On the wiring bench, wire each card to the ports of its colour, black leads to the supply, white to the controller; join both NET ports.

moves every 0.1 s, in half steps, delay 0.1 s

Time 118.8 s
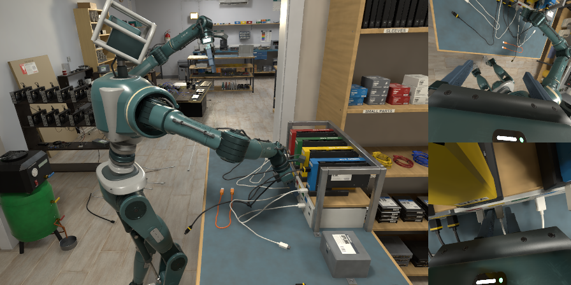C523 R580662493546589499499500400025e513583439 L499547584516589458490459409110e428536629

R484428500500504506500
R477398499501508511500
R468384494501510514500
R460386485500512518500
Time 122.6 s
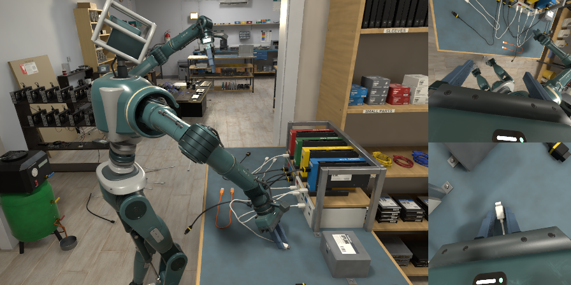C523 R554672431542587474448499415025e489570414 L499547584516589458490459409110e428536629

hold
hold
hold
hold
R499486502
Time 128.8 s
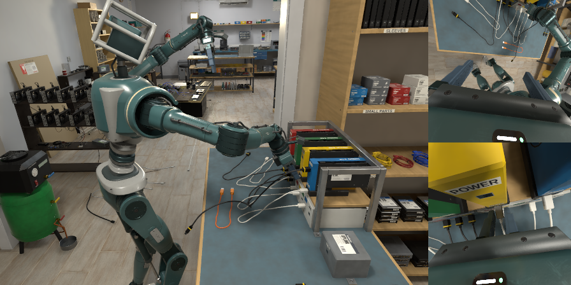C523 R580644495550587498499499400024e512577436 L499547584516589458490459409110e428536629

hold
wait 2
R493490502
R484474507
R470448532500494494500
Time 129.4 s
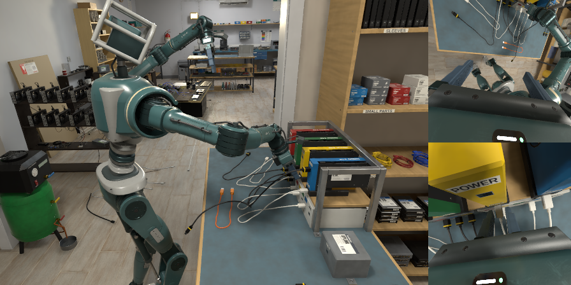C523 R579644496550587498499499400025e512577436 L499547584516590458490459409110e428536629

R461430564499488489509
R472444594499484486500e524494536
R493468617501480483500e538500564
R502482628503476481500e539504572
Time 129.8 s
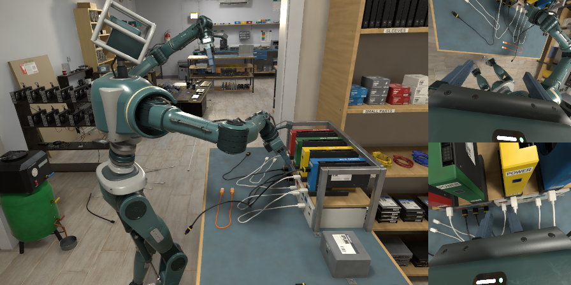C523 R572631508556583502506498400034e514575438 L498547584516590458490460409110e428536629

R505486630503474484500
R506486629504474485500
R506488629503472487500
R506490629502472491500
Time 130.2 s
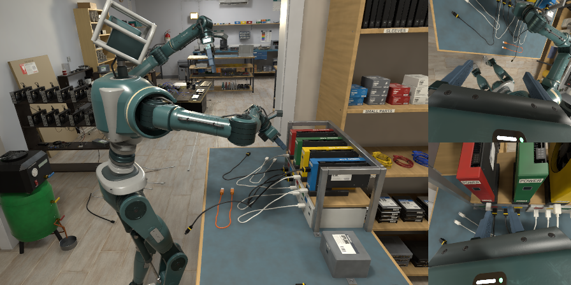C523 R573628537564575516525499403034e521577456 L499547584516590458490459409110e428536629

R506490629501472496500e516502592
R506504626500472500500e509502594
R506526620499472504500e502508596
R505562599498474506500
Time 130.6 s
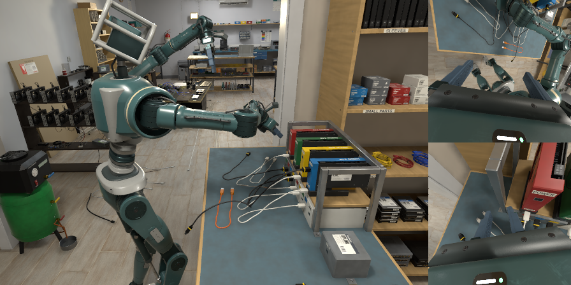C523 R575627566562572530545498411034e525578476 L499547584516590458490460409110e428536629

R506594573496476507500
R503616549495478509500
R503620531495480506500
R502604520496486505500
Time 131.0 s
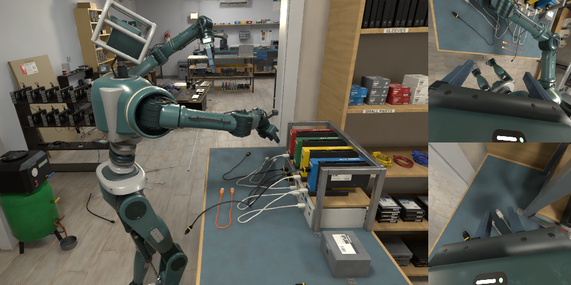C523 R576645584552577538561499421034e522586494 L499547584516590458490460409110e428536629

R502574513497492503500
R502542507e488514524
R502520501
R501506498
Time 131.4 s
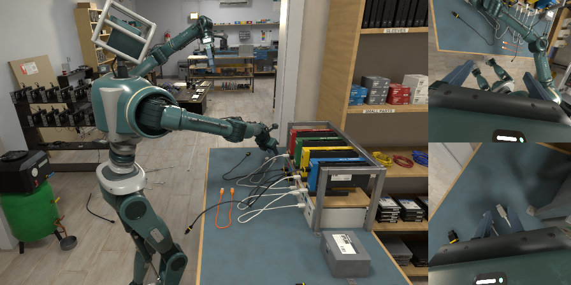C523 R576662588547579540567499426034e518594502 L499547584516590458490460409110e428536629

hold
hold
hold
hold
R504512501500500503500
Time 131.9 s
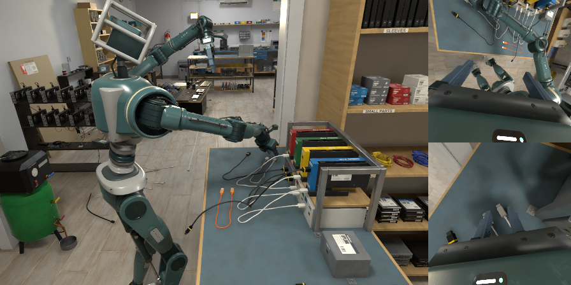C523 R576663588547579540567498425034e518594502 L499547584516589458490459409110e428536629

R509526502
R507536504500498503500
R504540501500498503500
R502530501
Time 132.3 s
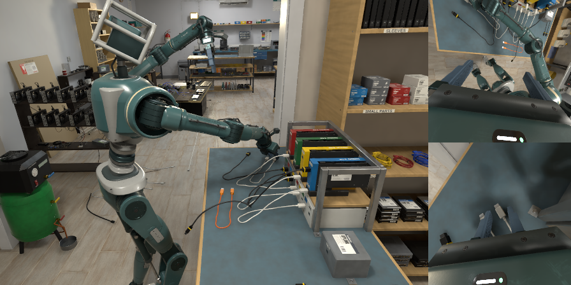C523 R577669588545580541567500426034e515597506 L499547584516590458490459409110e428536629

R502516501
hold
hold
R500500500500500500466
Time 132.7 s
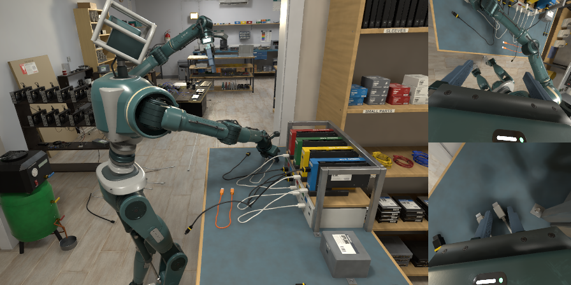C523 R577672588544580541567501426034e513599509 L499547584516590458490459409110e428536629

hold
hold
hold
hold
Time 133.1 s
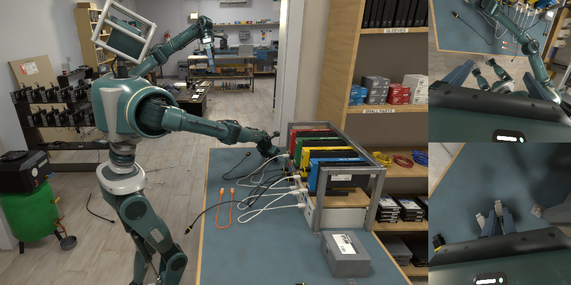C523 R577672588544580541567501426015e513599509 L499547584516589458490459409110e428536629

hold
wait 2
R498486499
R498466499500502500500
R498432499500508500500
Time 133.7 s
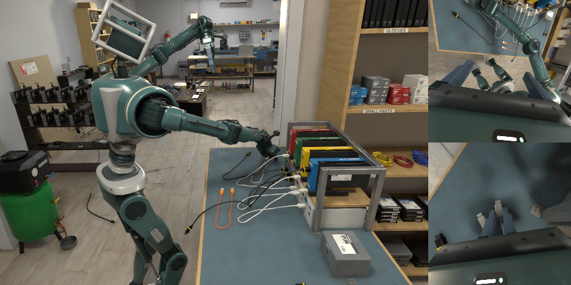C523 R577670588544580541567501426015e514599508 L499547584516589458490459409110e428536629

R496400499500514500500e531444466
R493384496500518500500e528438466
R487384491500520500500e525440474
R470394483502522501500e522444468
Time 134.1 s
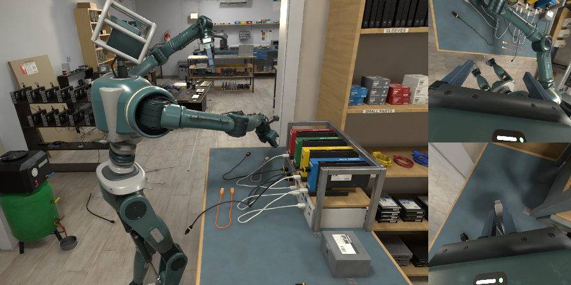C523 R576651588548579537560500420016e520588501 L499547584516589458490459409110e428536629

R452408470502526501500
R442430445500528500500
R440454420499528502500
R448470401499528502500
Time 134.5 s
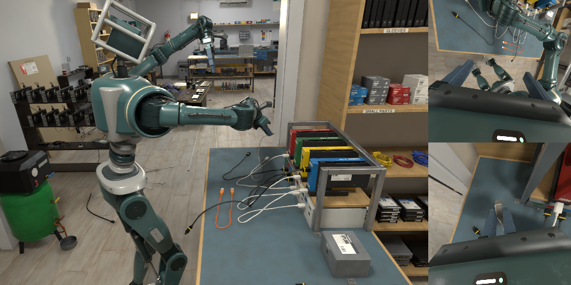C523 R565630578555579526541501409015e524578492 L499547584516589458490459409110e428536629

R459484391499528502500e505484420
R476502386500528500500
R495518385499528502500
R518538389499526502500
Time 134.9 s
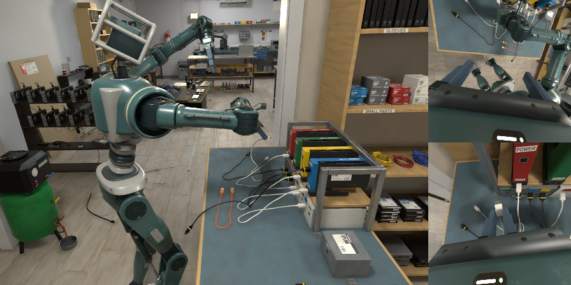C523 R558627554560579514521501402015e525575473 L499547584516589458490459409110e428536629

R537552398500524500500
R548560407500522500500e486512449
R551560415497520500500
R542546436500512500500
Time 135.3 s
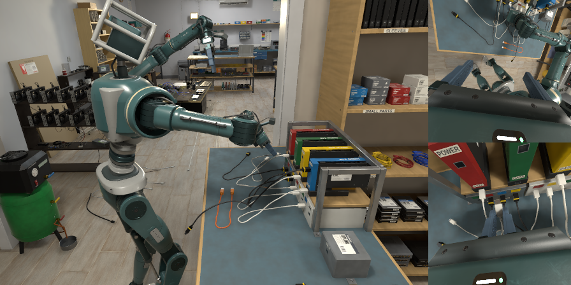C523 R566638532561579503503501400015e522578459 L499547584516589458490459409110e428536629

R529532456500506500500
R516518475
R506508490
R503502497
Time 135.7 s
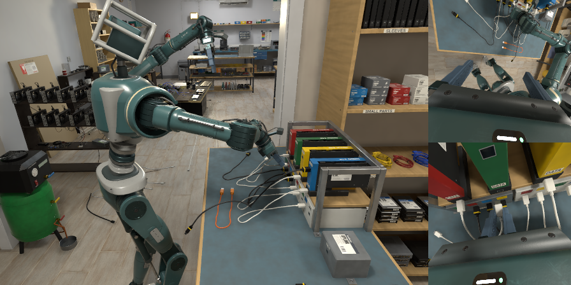C523 R572644523561579500499500400015e520580453 L499547584516590458490459409110e428536629

hold
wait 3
R501500498
R505498497500500503500
R507498495500500506500
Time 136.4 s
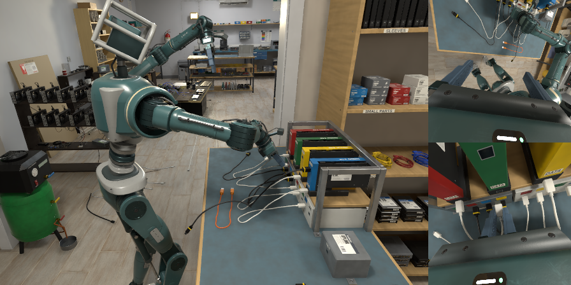C523 R572645523561579500499500400015e520581453 L499547584516589458490459409110e428536629

R507498495500500506500
R507498495499500504500
R508498496499500504500
R508498496
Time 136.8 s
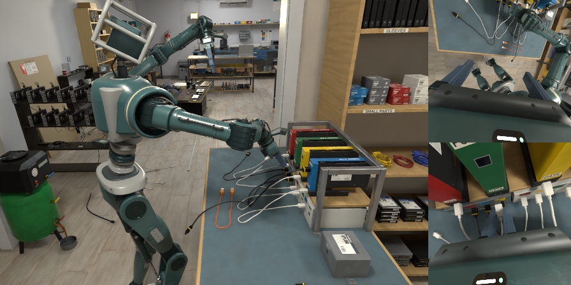C523 R574644522558581499499500400015e520580453 L499547584516589458490459409110e428536629

R508498496500500503500
R510498495500500503500
R510498498500500503500
R511498499
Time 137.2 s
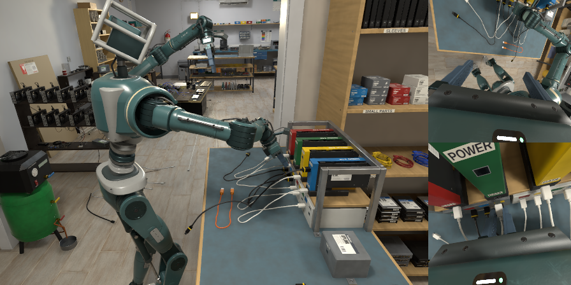C523 R576644521556583499499500400015e520580453 L499547584516589458490459409110e428536629

R510500501
R510500501
R511500499
R514500499
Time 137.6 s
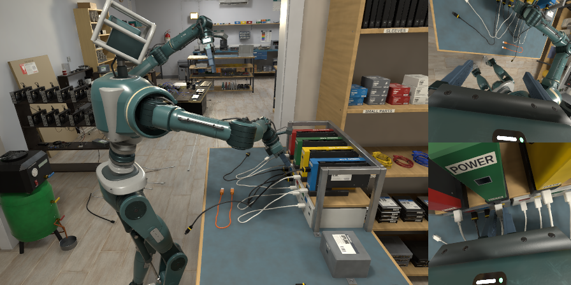C523 R578644521555584499499500400015e520579453 L498547584516589458490459409110e428536629

R517500499
R520500498
R523502498
R524502499
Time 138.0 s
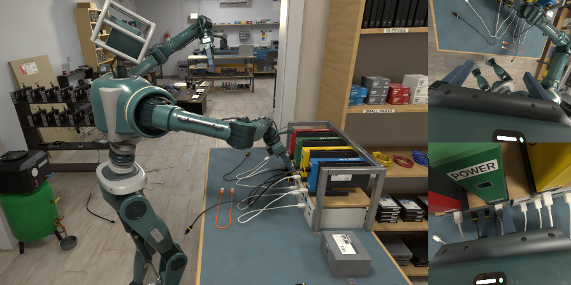C523 R578644521554584499499500400015e520579454 L498547584516589458490460409110e428536629

hold
hold
R507500498
R498500499
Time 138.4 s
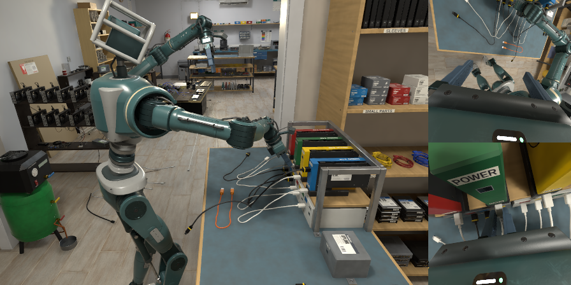C523 R579644521554584499499500400015e521580454 L498547584516589458490459409110e428536629

R497500500
hold
hold
hold
R497500500500500500510
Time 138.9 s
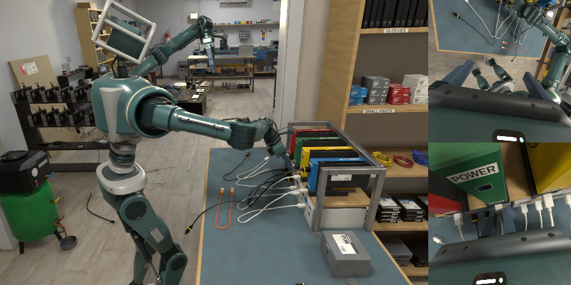C523 R579644521555583499499500400015e520580454 L499547584516589458490459409110e428536629

hold
hold
R501500498
hold
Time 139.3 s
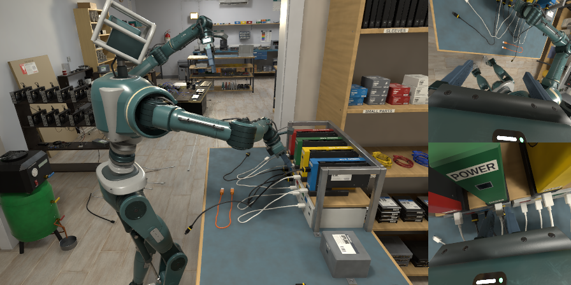C523 R579644521555583499499500400025e520580454 L499547584516589458490459409110e428536629

hold
hold
R492488501
R482474506e501482496
R467450527501492498500
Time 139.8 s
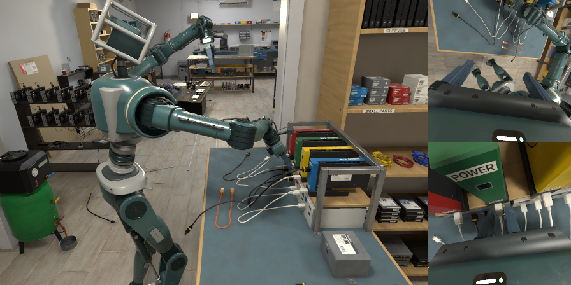C523 R578643521555583499499500400025e520579453 L499547584516589458490459409110e428536629

R455434556501482498500
R462444588500474497500
R478464612501470496500
R489478622501466496500e519494574
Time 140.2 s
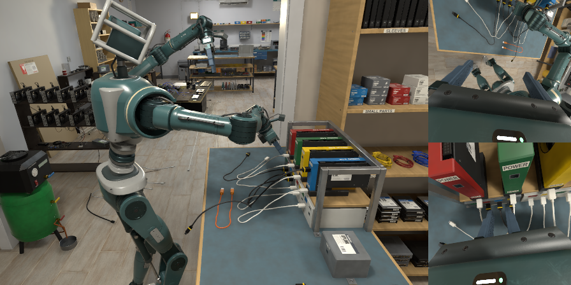C523 R571632529556583505508501400025e522575456 L499547584516590458490459409110e428536629

R493484623502462494500
R494486621502460494500
R494490621502460494500
R494506618502460494500
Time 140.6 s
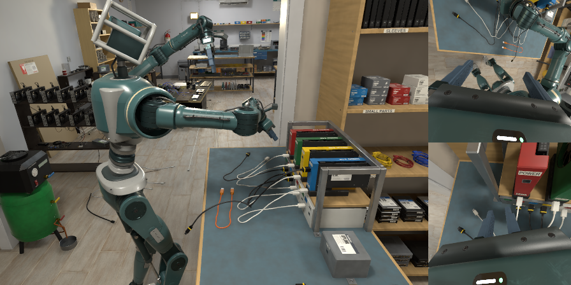C523 R568627560555580524538501408025e525575473 L499547584516590458490459409110e428536629

R495530611502460494500e496514573
R496564588501462496500
R495594564501464496500
R497614544503466497500
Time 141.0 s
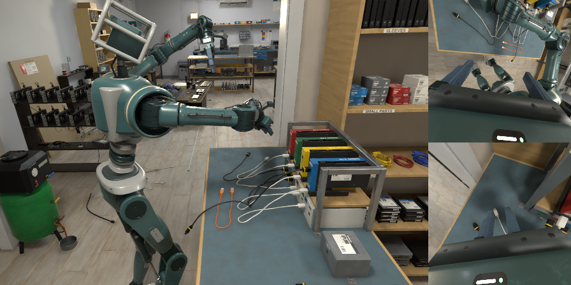C523 R567633584548578540564500423025e524579489 L499547584516590458490460409110e428536629

R499614528503470497500
R500596518503480497500e484544528
R500574513503488497500
R500544506
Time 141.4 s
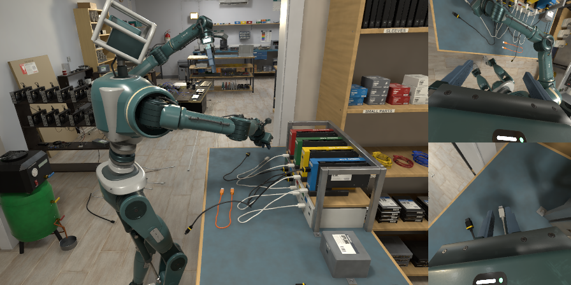C523 R566657592540576551579500439025e520591496 L499547584516590458490460409110e428536629

R500520500
R500504500
hold
hold
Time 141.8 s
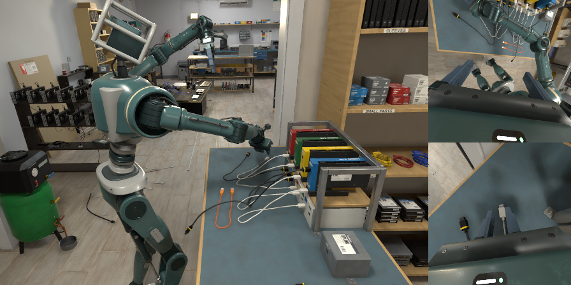C523 R566662593539576553581499441025e519594499 L499547584516589458490459409110e428536629

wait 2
R504514501496502502500
R507528504493504505500
R506538505494504508500
R505540504495504506500
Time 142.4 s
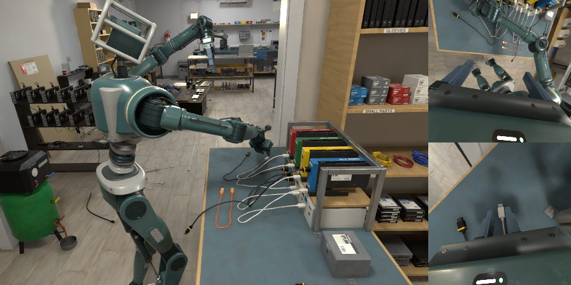C523 R567665593539577551580499440025e518595502 L499547584516590458490460409110e428536629

R502530501
R500516500
R501506498500502500500
hold
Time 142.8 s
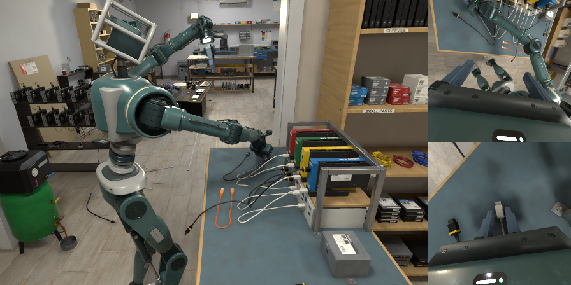C523 R568672593537580548579500438025e514598507 L499547584516590458490459409110e428536629

hold
hold
R500500500500500500475
hold
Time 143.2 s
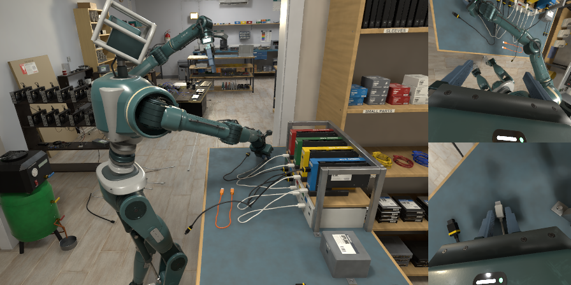C523 R568672593537580547578500438023e514598507 L499547584516589458490459409110e428536629

hold
hold
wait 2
R500484500
R498464499
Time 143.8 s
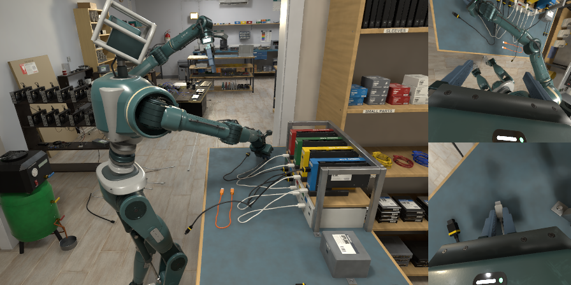C523 R568672593537580547578500438015e514598507 L499547584516589458490459409110e428536629

R497426495500506500500
R492396488500512500500e535438459
R485384477500516500500e534430453
R477390462500520500500
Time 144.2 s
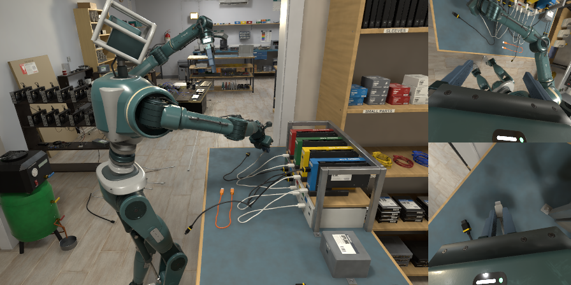C523 R567660593539580546576500435015e520590500 L499547584516589458490459409110e428536629

R464408441500522500500
R451428422500522500500
R447450405500524500500
R450466395499526502500e503476413
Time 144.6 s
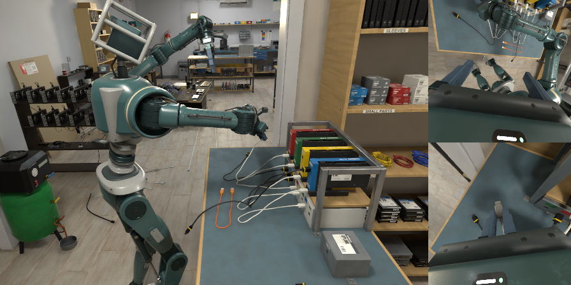C523 R559636580547579539564500423015e525579485 L499547584516589458490459409110e428536629

R457474387499526502500
R465478384500526500500
R472480382500528500500
R477482378499528502500
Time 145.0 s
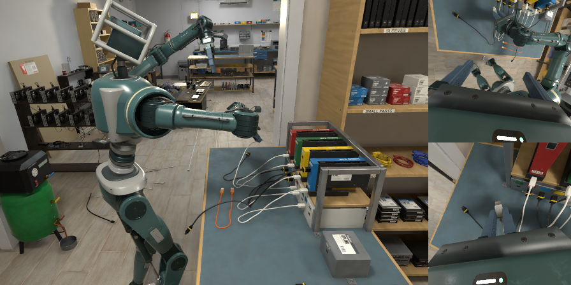C523 R549630555554579529548500412015e524575465 L499547584516589458490459409110e428536629

R483486375499528502500e468488405
R488492375500526500500e460484405
R497502374500526500500
R505512373499526502500
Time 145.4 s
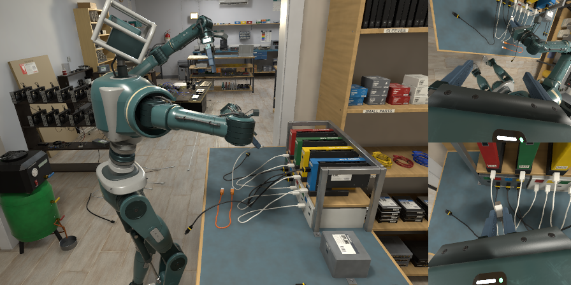C523 R546626532558579519531500405015e517573444 L499547584516589458490459409110e428536629

R515524377499524502500
R526536383500524500500
R531554395500522500500
R535572412498518499500
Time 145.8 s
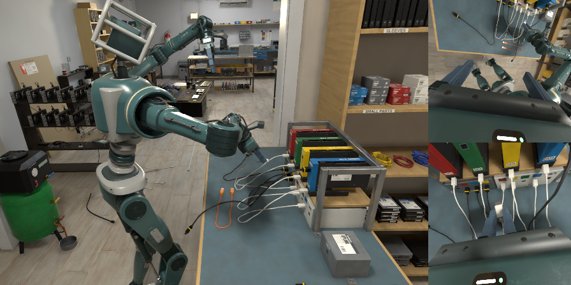C523 R549631501561579507511500401015e503572425 L499547584516589458490459409110e428536629

R539588439498514499500
R540598463500510500500
R542588481
R545572491
